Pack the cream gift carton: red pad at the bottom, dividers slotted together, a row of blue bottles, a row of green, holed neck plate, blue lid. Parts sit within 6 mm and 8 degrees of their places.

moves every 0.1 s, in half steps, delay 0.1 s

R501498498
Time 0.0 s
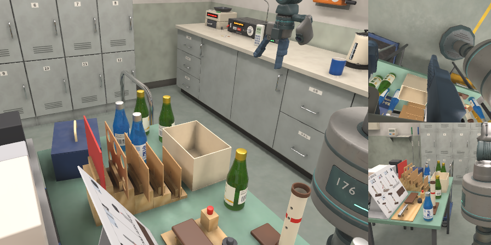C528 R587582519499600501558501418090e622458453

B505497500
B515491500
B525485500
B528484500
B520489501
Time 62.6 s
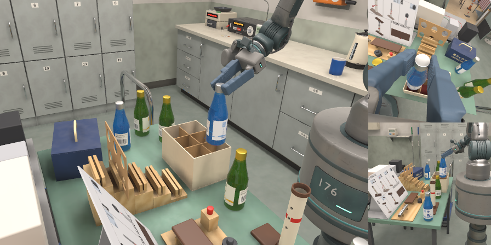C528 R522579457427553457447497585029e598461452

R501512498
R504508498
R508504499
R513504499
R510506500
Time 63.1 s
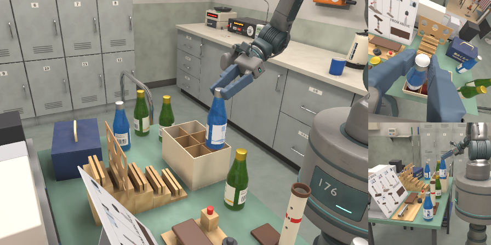C528 R522583456427553457447497585029e595462454

R506510499500500500500
R503518500
R501528498
R501538498
R501548498
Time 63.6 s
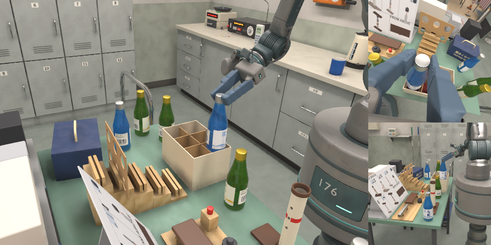C528 R523588456427553457447496585029e592465458

R503560500
R503568500
R504564498
R504552498
R504536498
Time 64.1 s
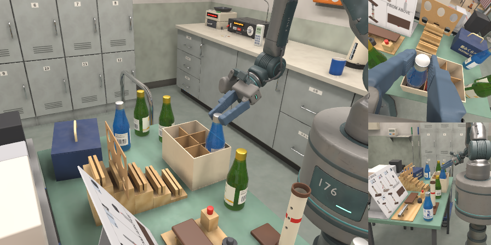C528 R522606456427553457447496585029e582478471

R506522499
R506510499
hold
R503498500
hold
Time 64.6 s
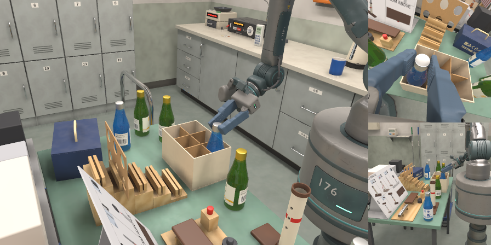C528 R523612456427553457447497585029e578483475

hold
hold
R503500500500500500513
hold
hold
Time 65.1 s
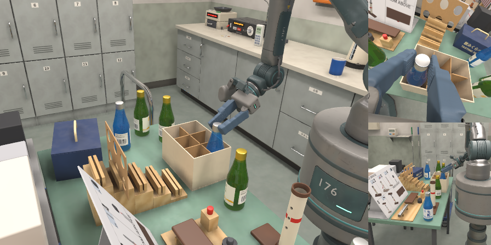C528 R523612456427553457447497585029e578484475

hold
hold
hold
R504482505
R506464512501502498500
R506444522501506498500
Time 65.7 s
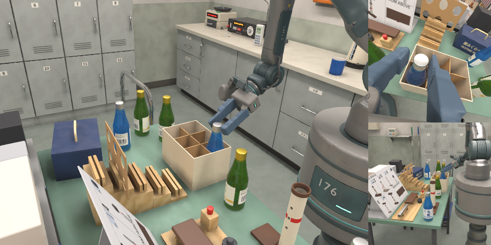C528 R523610457427554457448497585042e579483474

R496436529500512500500
R463446537499518502500
R427464543499520502500
R407480546500520500500
R403488548500520500500
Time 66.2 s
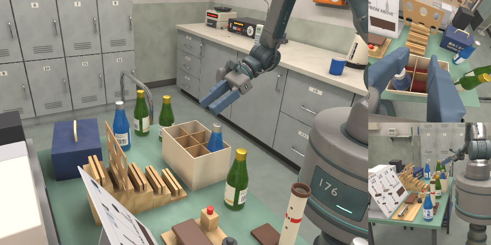C528 R513598467422554467460497591042e584473466

R407496549499520502500
R409502550500522503500
R409506553502522501500
R409508553500522500500
R409508553499522502500
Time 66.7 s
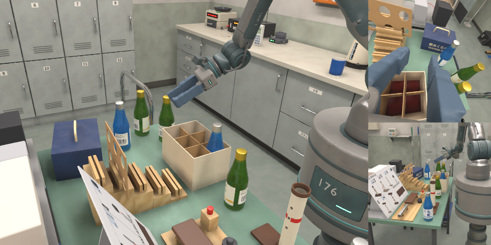C528 R487598480417553482477498597042e574478464

R411508551499520502500
R411508551502520501500
R411506551502518501500
R417504546500516500500
R428504541500514500500
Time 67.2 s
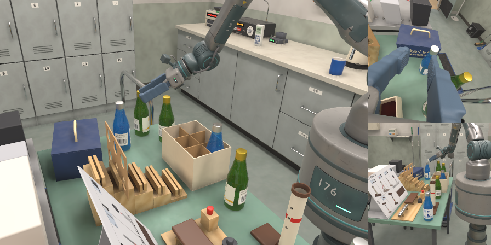C528 R462600493415553495494499600042e563488464

R445502532502512501500
R465502521502508501500
R485500511
hold
hold
